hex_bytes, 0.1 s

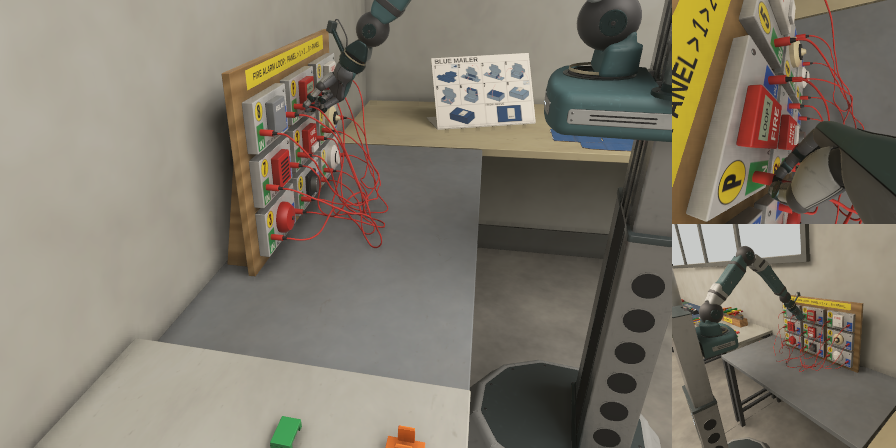R -80 313 1277, -84 47 -28, 21 75 63, 0, tips 13 38 123, 16 57 125, 7 44 67. Base. Camera 1442, -2 45 89, 100 4 0

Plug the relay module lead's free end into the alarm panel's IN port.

7E68027E6800800800FFC8017F680E7FF81380C800800800800800800
